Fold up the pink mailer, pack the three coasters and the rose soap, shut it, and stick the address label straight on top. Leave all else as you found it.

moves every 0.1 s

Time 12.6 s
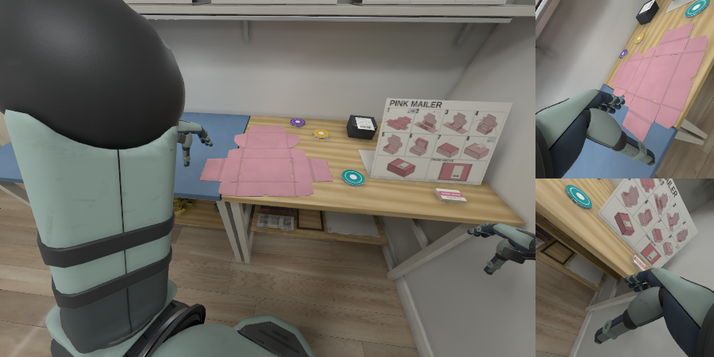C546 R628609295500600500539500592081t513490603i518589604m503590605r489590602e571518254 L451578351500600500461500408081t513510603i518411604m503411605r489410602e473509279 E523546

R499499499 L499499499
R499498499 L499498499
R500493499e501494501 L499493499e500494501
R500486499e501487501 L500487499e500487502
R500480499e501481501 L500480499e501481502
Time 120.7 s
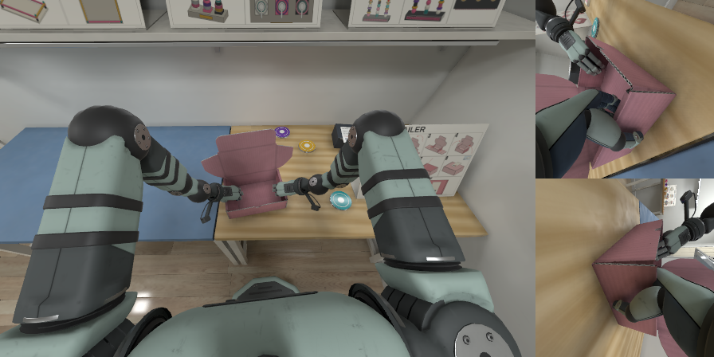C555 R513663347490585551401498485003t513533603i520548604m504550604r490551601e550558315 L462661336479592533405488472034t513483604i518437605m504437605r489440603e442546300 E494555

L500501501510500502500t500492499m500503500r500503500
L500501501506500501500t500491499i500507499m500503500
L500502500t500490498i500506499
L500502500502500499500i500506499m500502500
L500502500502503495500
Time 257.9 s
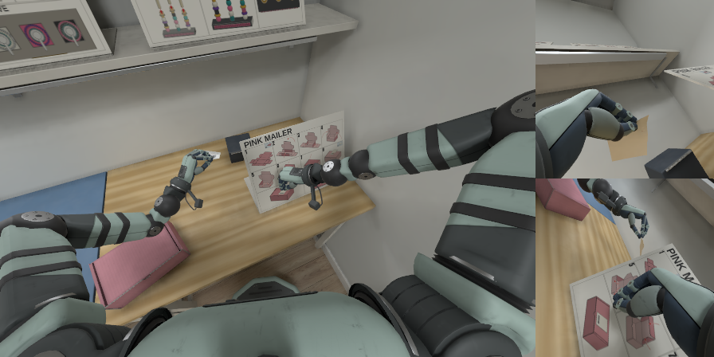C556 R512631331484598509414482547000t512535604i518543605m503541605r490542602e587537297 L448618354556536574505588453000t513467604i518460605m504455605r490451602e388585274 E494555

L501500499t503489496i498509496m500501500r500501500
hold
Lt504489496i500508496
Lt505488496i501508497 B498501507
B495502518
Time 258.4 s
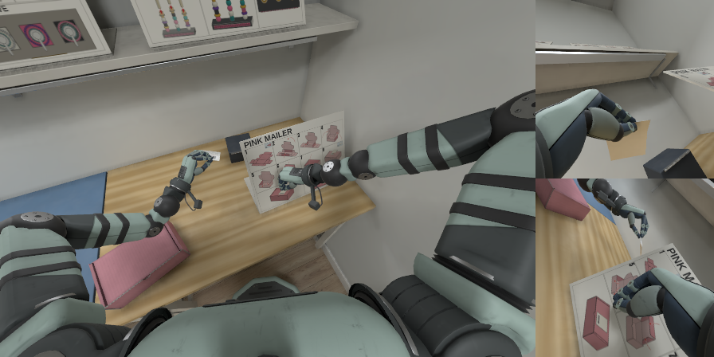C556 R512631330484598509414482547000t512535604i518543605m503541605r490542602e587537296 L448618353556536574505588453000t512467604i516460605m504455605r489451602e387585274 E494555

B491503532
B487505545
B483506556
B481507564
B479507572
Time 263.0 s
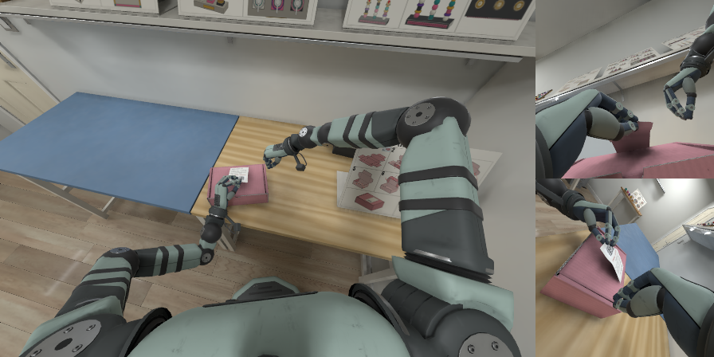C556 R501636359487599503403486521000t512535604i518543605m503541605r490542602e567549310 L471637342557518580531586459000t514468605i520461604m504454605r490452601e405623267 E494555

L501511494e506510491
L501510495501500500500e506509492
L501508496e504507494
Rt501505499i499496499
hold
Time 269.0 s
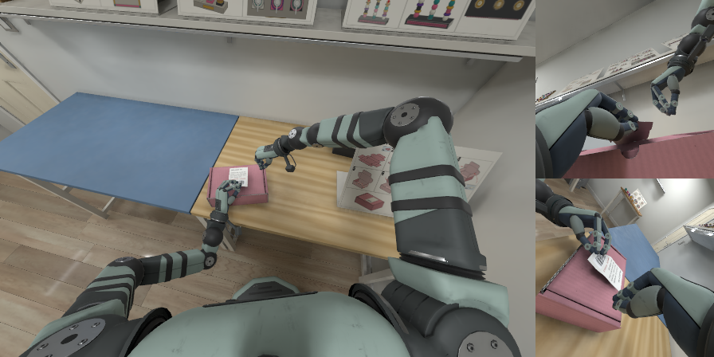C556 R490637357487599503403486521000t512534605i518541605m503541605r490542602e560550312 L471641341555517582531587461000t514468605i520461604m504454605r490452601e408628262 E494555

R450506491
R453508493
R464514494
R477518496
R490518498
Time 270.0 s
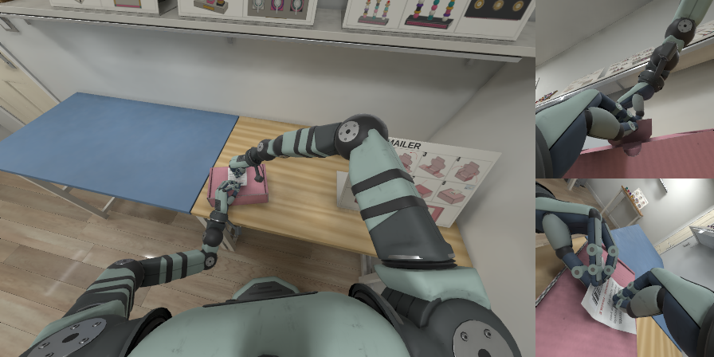C556 R468646354486599504403486521000t511536604i519541605m504541605r490542602e543560314 L470641341554517582532587462000t513467604i517460605m503457604r489452601e408628261 E494555

Rt502511495i499495497m500496498 Li499512495r501501500
Rt502512494i499494497 L500499499i500511495
R502503500t502511496
R501504506t503513495i499494497 Lt504484493i498513494
R501505514t503514494i499494497 Li497514493
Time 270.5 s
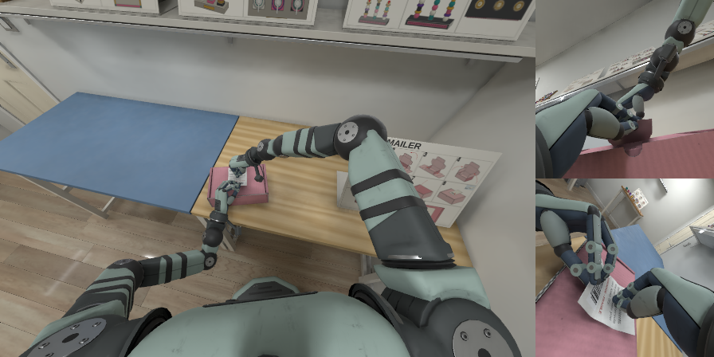C556 R468646356486599503403486521000t511537603i518539604m503541605r490542602e543561314 L470641341554517583532587462000t514467604i519459605m503456604r490453601e408628261 E494555

R501505518t503512495i499496498
R503505518 Lt504489496i500510496m500502499
R509506512t503513495i498495498 Li500509497
R516506506t503514495i498494497 Li499509496
R522507503 Li497510496
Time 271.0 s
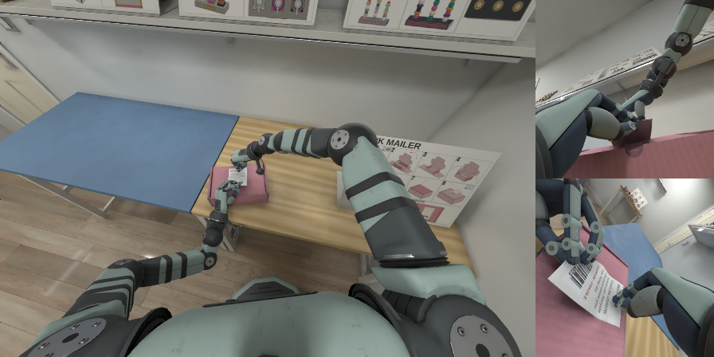C556 R469647363486599504403485521000t511539603i518540605m503542605r490542602e543565315 L470641341554517582532587462000t514468605i518461605m503456604r490453602e408628262 E494555

R523507500
R518507493499501499500t504513494i499491496m501494498 Li498507497
R511508485 Li497508496
R507508480
R504507478 Li500508496
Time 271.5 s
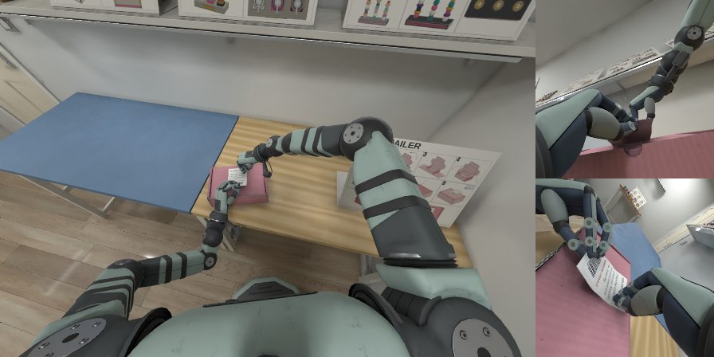C556 R475647359485599505404485522000t511540603i518541605m504543605r490542602e547561315 L470641341554517582532587462000t513467604i516459605m503456604r490453601e408628261 E494555

R495507483
R485507489
R477507492 Lt503489496i499510496
R475507493
R475507493
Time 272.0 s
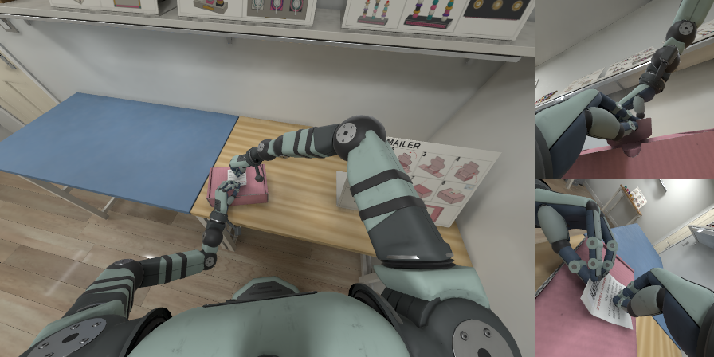C556 R467647356486599504403485522000t510539603i517538604m504541605r490542602e542561314 L470641341554517583532587462000t514467604i518459605m503456604r490453601e407628261 E494555

R477507495
R485507502
R493507510
R498507516
R502507517
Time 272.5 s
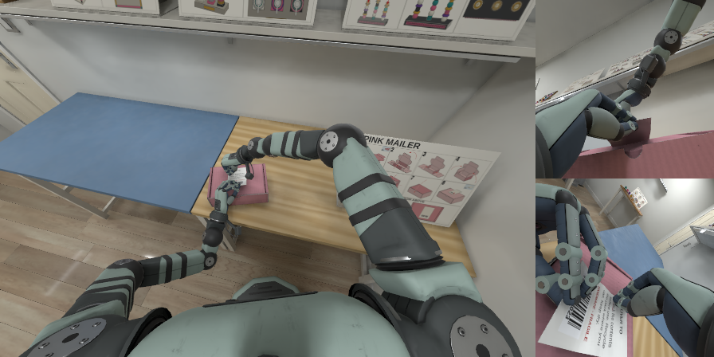C555 R460647358486599503403486521000t511539603i518540605m504541604r490542602e535566314 L470641342554517583532587462000t514467604i518459605m503456604r490453601e408628262 E494555

R511507507 Lt502489496
R520507495
R524507485
R522508479
R515508484 Lt501489496i499511496
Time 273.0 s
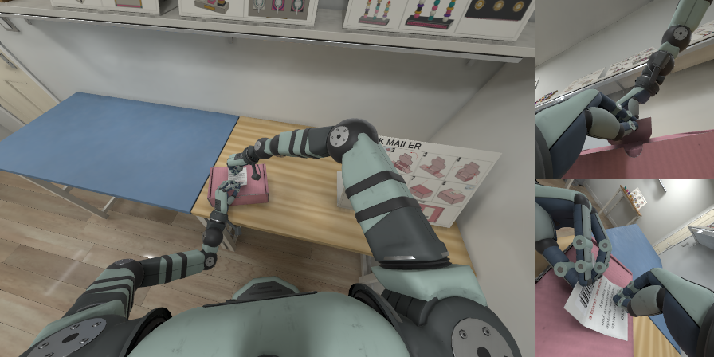C556 R466647357485599505404485521000t511540603i518541605m504543605r490542602e541561314 L470641341554517582532587462000t514467604i518459605m503456604r490453601e408628261 E494555

R508508491
Lt501489496
Lt500487495i496511495
Rm500494497 Lt500489496i496509496
Rt502505498i500496498m500497498 Lt500496499i498502499
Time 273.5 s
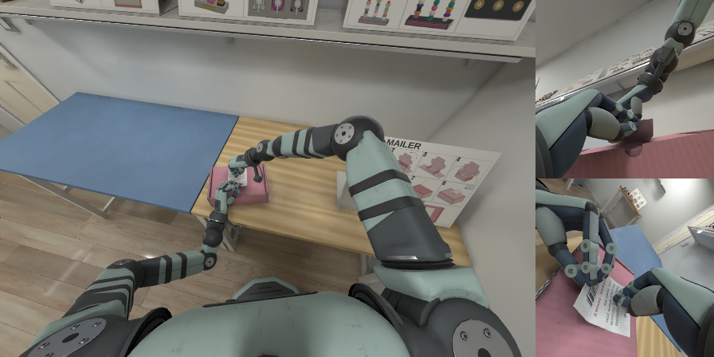C556 R467647355485599504404485522000t511540603i517541605m504543606r490542602e542560314 L470641341554517582532587461000t515469605i520461605m503457604r490453601e408628261 E494555

Rt502499500i501499500m499498500 Lt501500500i500499500m500499500
Rt501499500 Lt501500500r500499500
Rm500499500 Lt501500500i501498501m500498501r500498500
Rt502506497i499495498m500497499 Lm500498500
Rt503512495i499492497m501495498 Lt500502499i502495501m500496500r500496500
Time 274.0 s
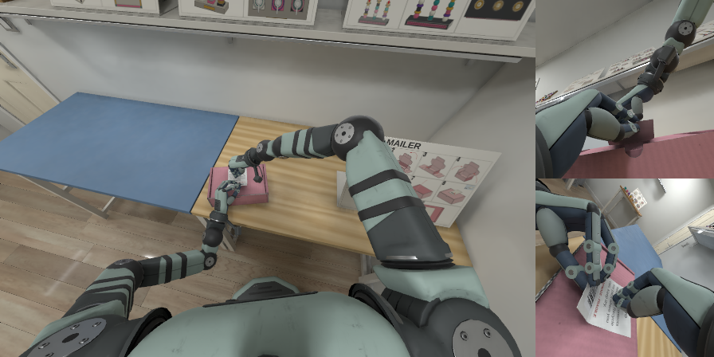C556 R467647355485599504404485522000t511538603i519542605m503543605r490542602e542560314 L470641341554517583532587462001t514471605i520459605m503456604r490452601e408628261 E494555

Rt503514494i498491496 Lt500506499i501491501m500492500r500493500
R505507497m501495498 Lt499510499i500488500m500490501r500490501
Rt503512496m501494498 Lt499510499i498489500r500493501
Ri498492497 Lt499508499i499488500m500496501
Lt499506500i498494500r499500500
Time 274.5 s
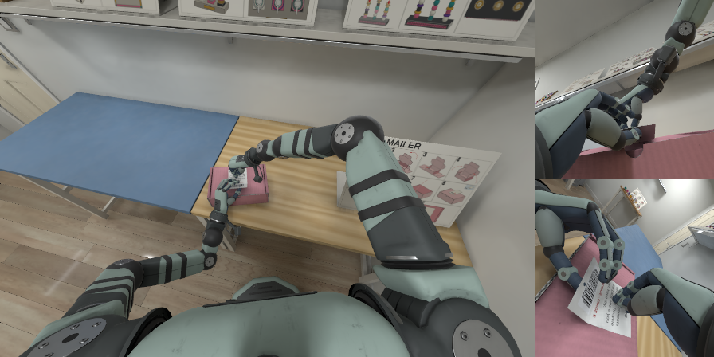C556 R467647355485599504404485522000t511541602i518540605m503543605r490542602e542560314 L470641341554517583532587462020t513480604i520449606m503446604r490442602e408628261 E494555

R504508497 Lt499503500r499502500
Rt502499500i499499499m501497499 Li498500499
Rt501495501i500501500m500499500 Lt499500500r500502500
Lt500499501
Rt502502499i500497500m500498500 Lt500498501
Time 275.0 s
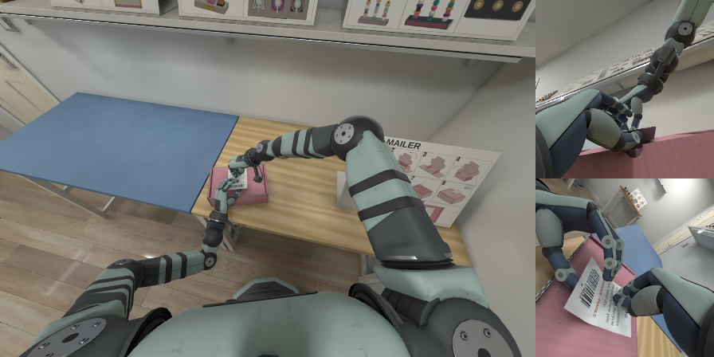C556 R467647355485599504404485521000t511539603i518541605m503543605r490542602e542561314 L470641341554517582532587462025t512482603i517445605m503445605r489444602e408628261 E494555

Rt503509496i499493498m501496499 Lt500498501
Rt503514494i499491496m501494498
Rt503511496i498492497 L501500501t500499501
Rt503511496 L501500502
Rt502507497i497496498m501495498 Lt500500501
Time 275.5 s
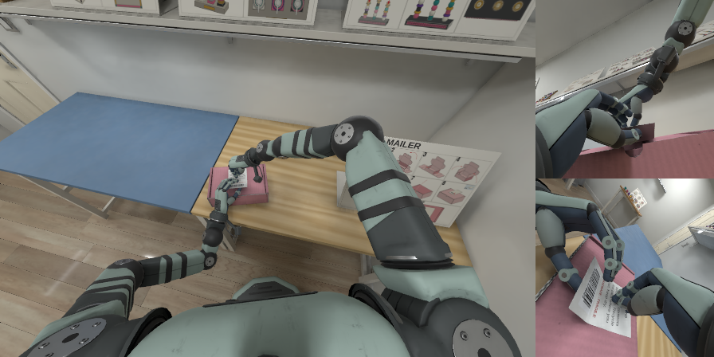C556 R467647355485599504404485522000t511542602i519539605m503543605r490542602e542561314 L470641342554517583532587462022t513480605i517444605m503445605r489444602e408628262 E494555

Rt502505499i498497499m501496499 Lt500499500
Rt502504499 Lt500498499
Rt503511495i499492497m500494498 Lt500497499
Rt502502499i500497499m500497500
Rt501496501i500501501m500499501
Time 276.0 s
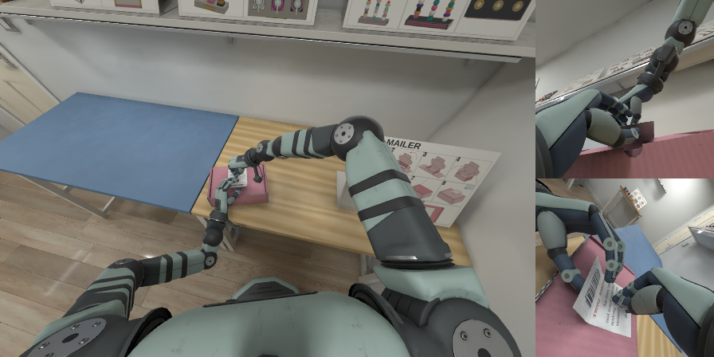C556 R467647355485599504404485521000t511542603i519539605m503542605r490542602e542560314 L470641342554517583532587462020t513477604i517444605m503445605r489444602e408628262 E494555

Rt501495501i500502501m500500501 L501500497
L501500495e499503494
Rt501499500i501500500m500499500 L501500494e499504491
Rt502506497i499496498m500497499 L501499494e499503492
Rt503511495i499493497m500495498 L502499494e500503493
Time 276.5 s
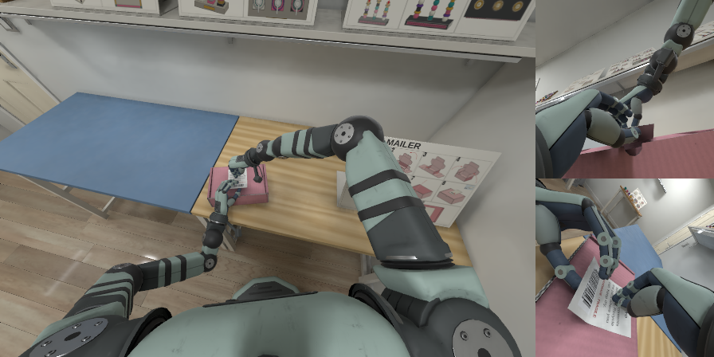C556 R467647355485599504404485521000t511540602i519541605m503542605r490542602e542561314 L470641340554517583532587462019t513477604i517444605m503445605r489444602e408629259 E494555

Rt503512495i498492497 L502500495e500503494
Rt503512495m501495498 L502500494e500503494
Rt503510496 L501499495e499503494
Rt503507498i498495498m502496499 L501500496
hold
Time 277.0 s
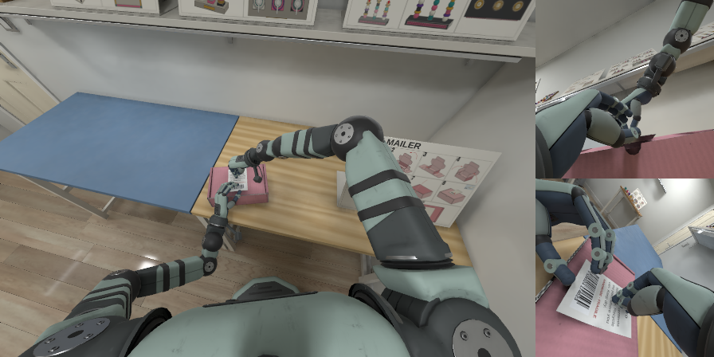C556 R467647355485599504404485521000t511542602i519539604m503542604r490542602e542561314 L471641337554517583532587462019t513477604i517444605m503445605r489444602e407631255 E494555

Rt502501500i499499500m501498500
Rt501496501i500502501m500499501 L501499500
Rt500496501m499500501
Rt501498500m500499500
Rt502504499i499497499m500497500
Rt502509497i499494498m501496499
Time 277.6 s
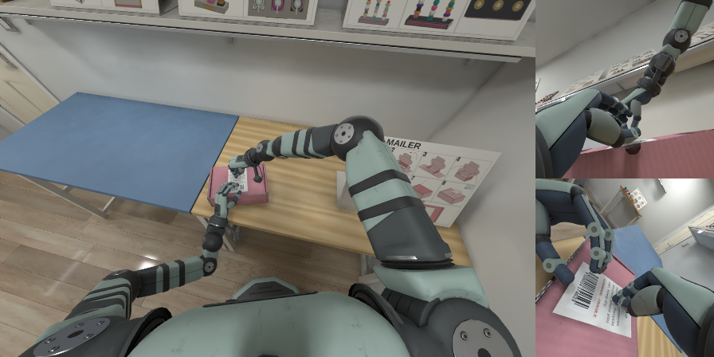C556 R467647355485599504403485521000t511541602i518540605m503542605r490542602e542560314 L471641337554517583532587462019t513477604i517444605m503445605r489444602e407631255 E494555

Rt503510496i499493497 L500498495
Rt503504498i499496498m501497499 L499495483e493501485
Rt502502499i498498499 L492491474e485497478
Rt501503499i498498500 L476487475e474487479
Rt501501500i500499500m500498500 L462484480
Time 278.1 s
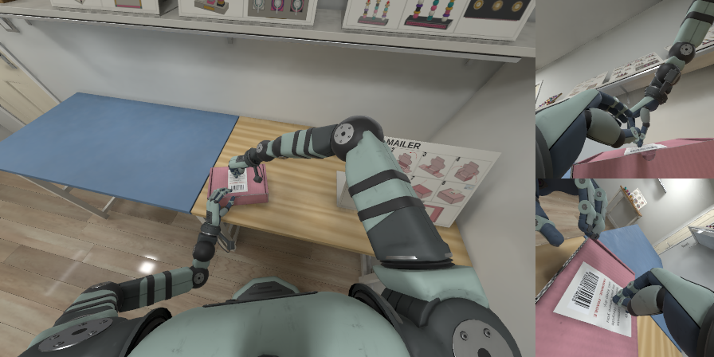C555 R467647355485599504404485521000t511541602i518540605m503543605r490542602e542561315 L464637328554517583532587462019t513477604i517444605m503445605r489444602e400628249 E494555

Rt501498500i501501500m500499500 L457485484e467475480
Rt500496501i501501501m499499501 L461487486e473477477
Rt500497500m499500501 L470489489e480481482
Rt501503498i500499499m500499500 L480492492
Rt502509496i499495498m501497499 L490496496
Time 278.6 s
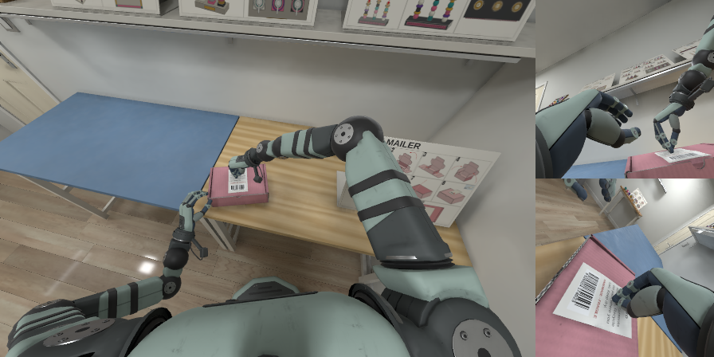C555 R467647355486599504403485521000t511541602i519540605m503541604r490542602e542561315 L447631322554517583532587462019t513477604i517444605m503445605r489444602e388617239 E494555

Rt502512495i499493497m501496499
Rt502511496
hold
R506507494t502509497i497496499
R507507486499499499500t501504498i497499499m501497499
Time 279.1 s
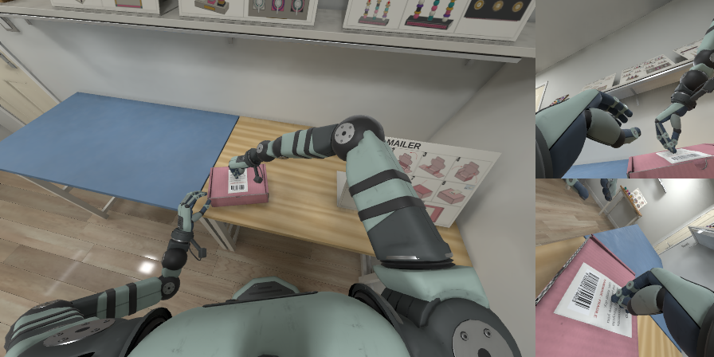C556 R468647354486599504403485521000t512543602i520539605m503542605r490542602e543560314 L447632322554517583532587462019t513477604i517444605m503445605r489444602e387617239 E494555

R507507477t500497501i498502501m500499500
R507506472t500495501i499502501m500500501
R507506471t501498501i500501501m500500501
R506505472t502504499i499497499m501498500 L501499499
R508505476t502510496i499493497m501496499
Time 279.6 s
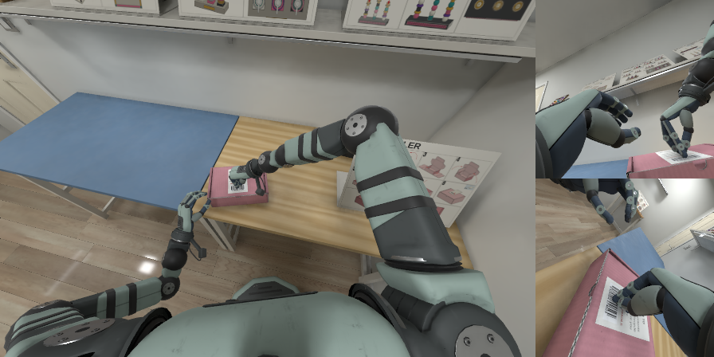C556 R469647342486599504403485521000t511542602i519540605m503541604r490542602e545555314 L447631322554516583532587462019t513477604i517444605m503445605r489444602e387617239 E494555

R514505486t503507498i498495498m501497499
R519505495t502504498i498496498
R522505500t502503499i498497499m500497499
R520505503t502504498i499496498
R513505510
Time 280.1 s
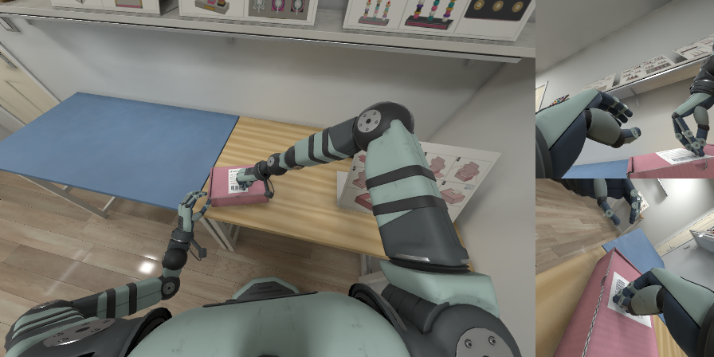C555 R476647341485599504403485520000t511542602i518540605m503542604r490542602e550553314 L447631322554517583532587462019t513477604i517444605m503445605r489444602e387617239 E494555

R506505516t501497500i501500500m500499500
R502505520
R498505517t500497500m500500501
R490505509i501502501
R482505501
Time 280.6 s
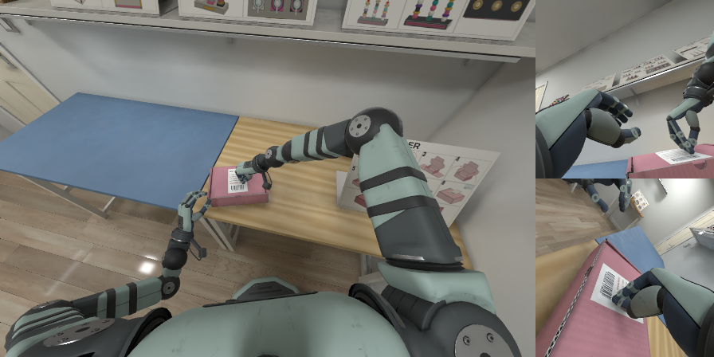C555 R473647349486599503403485521000t511540602i519538604m503539603r490542602e547556314 L447631322554517583532587462019t513477604i517444605m503445605r489444602e387617239 E494555

R477505497t499499500m499502502
R476505495t499498500i502504501
R476505495t500503499i501500500m499502502
R480505492t501509496i500496498m500500501
R490504487t502512495i499495498m500499500
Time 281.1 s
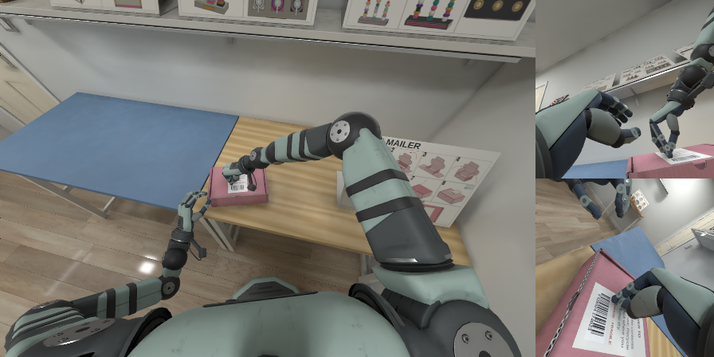C556 R462647347486599504403486521000t512540601i520537604m503539603r490542602e539558313 L447631322554517583532587462019t513477604i517444605m503445605r489444602e387617239 E494555

R499505481i498496498
R503505478t502511496m501498500
R508504480m501498500
R515504488t501508497i498497499m501498500
R519504495t500498501i499501501m501500501
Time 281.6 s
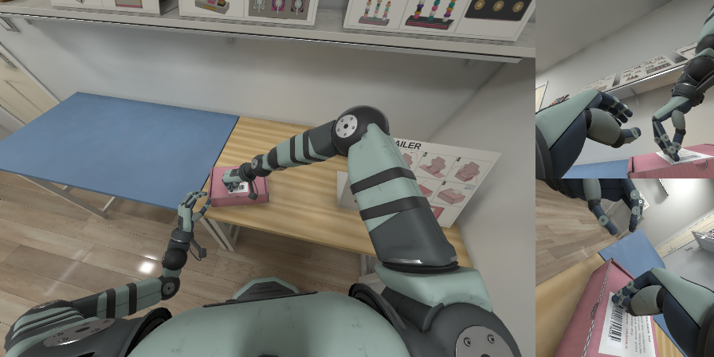C556 R465647339486599504403485521000t512543601i519539604m503541604r490542602e541554313 L447631322554516583532587462019t513477604i517444605m503445605r489444602e387617239 E494555

R515505499t499495502i499502501m500500501
Rt499495501i500501501
hold
Rt499497500i501501500
hold
R505499500t499496500i501503501m499502501r500501500 Lt500503500i500497500m500496500r500496500
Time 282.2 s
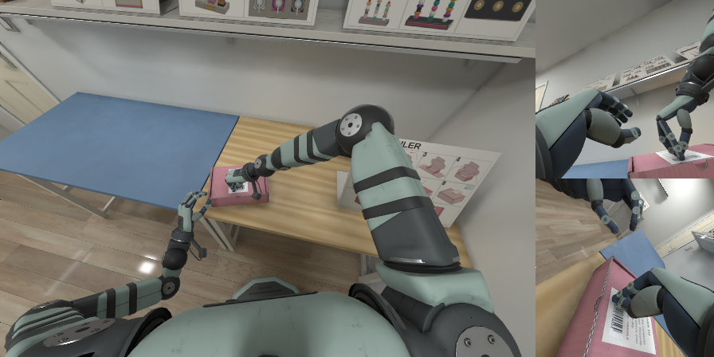C555 R466647339486599503403485520000t511541601i519539605m503541604r490542602e543554313 L447631322554516583532587462019t513477604i517444605m503445605r489444602e387617239 E494555

R507484500t498487502i502511503m499510503r499509501 Lt500507500i500493500m500493500r500493500
R513471500t498474502i503524504m499522503r499521501 Lt500510500i500490500m500490500r500490500
R530469499t498469502i503527503m500525501r500524500 Lt500510500i500490500m500490500r500490500
R546478499i501519501m501515499r501517499 Lt500507500
R554485501t501488500i499515499m501510498r501509499
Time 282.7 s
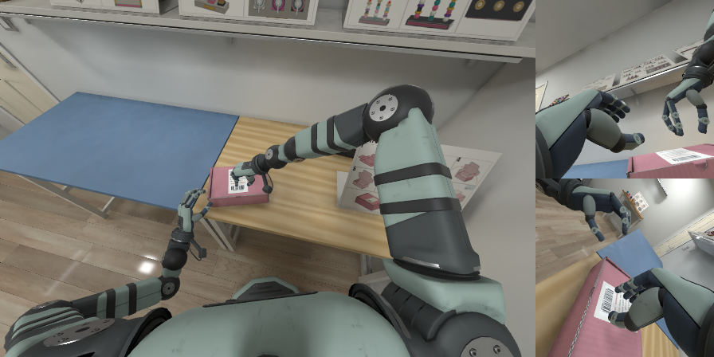C556 R478637340487599503403486521036t509514603i522560609m502564606r489565603e553543310 L447631322554516583532587462042t512487604i517433605m503433605r489433602e387617239 E494555

R556489502i499511498 Lt500502500
R555490502t502499501i498510498e542491489
R550491500m501501500r500501500
R541493499i498500498
R529494500
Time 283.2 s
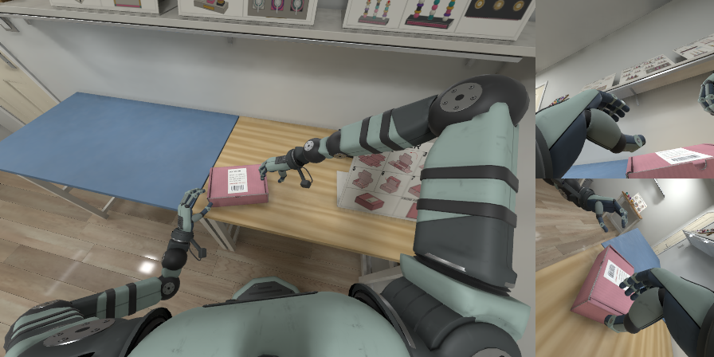C556 R503632341486599503403486521048t511509604i519571607m503568605r490568602e572538304 L447631322554517583532587462045t512489604i517432605m503432605r489432602e387617238 E494555

R514497500t501501500
Rt501501501i499499499
hold
hold
hold
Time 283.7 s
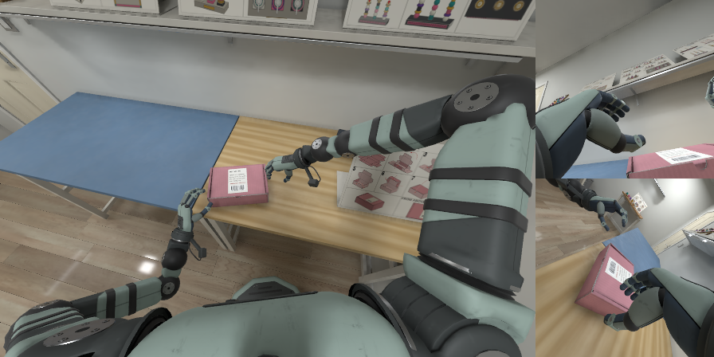C556 R507631341486599503403486521045t512510605i518568605m503568605r490568602e574537303 L447631322554517583532587462045t512489604i517432605m503432605r489432602e387617238 E494555

hold
hold
hold
L500500498
hold
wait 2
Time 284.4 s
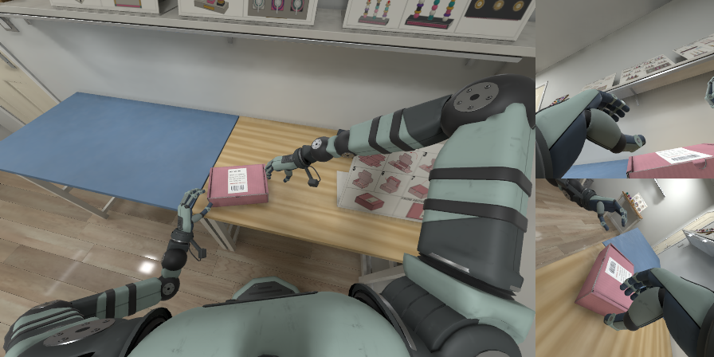C556 R507631341486599503403486521045t512511605i518568605m503568605r490568602e574537303 L447631321554517583532587462045t512489604i517432605m503432605r489432602e387617238 E494555

hold
hold
hold
hold
hold
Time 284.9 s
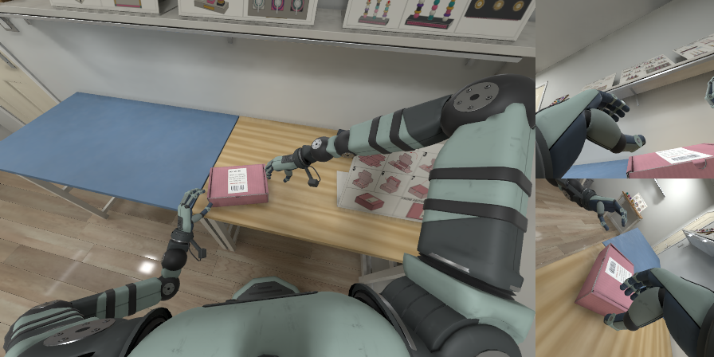C556 R507631341486599503403486521045t512511605i518568605m503568605r490568602e574537303 L447631321554517583532587462045t512489604i517432605m503432605r489432602e387617238 E494555

done
